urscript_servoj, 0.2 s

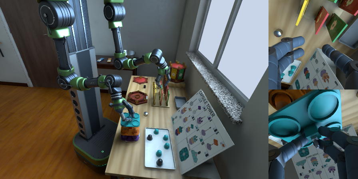R joints -10 -12 121 -27 -82 -83, 485 -168 159, 43 31 -85, -24 94 23, 9, tips 0 -15 145, 12 16 146, -12 6 146. L joints -6 3 116 -27 -88 -131, 521 217 203, 9 -9 -99, 67 74 -1, 30, tips 0 24 146, 12 -23 146, -12 -23 147. Torso joints 664. Base. Camera 809 -675 722, -44 73 -53, 85 53 3
servoj([-0.1695, -0.2115, 2.1042, -0.4653, -1.4285, -1.4520]) # right
rq_move(236) # right
set_thumb([0.000, -0.015, 0.145]) # right
set_index([0.012, 0.016, 0.146]) # right
set_middle([-0.012, 0.006, 0.146]) # right
servoj([-0.0978, 0.0469, 2.0260, -0.4732, -1.5361, -2.2793]) # left
rq_move(194) # left
set_thumb([0.000, 0.024, 0.146]) # left
set_index([0.012, -0.023, 0.146]) # left
set_middle([-0.012, -0.023, 0.147]) # left
set_torso([0.664])
set_base([0.000, 0.000, 0.0000])

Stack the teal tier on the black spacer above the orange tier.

servoj([-0.1728, -0.2173, 2.0837, -0.4739, -1.4053, -1.4221]) # right
rq_move(255) # right
set_thumb([0.000, -0.008, 0.142]) # right
set_index([0.012, 0.006, 0.143]) # right
set_middle([-0.012, 0.005, 0.146]) # right
set_base([0.000, 0.000, 0.0002])
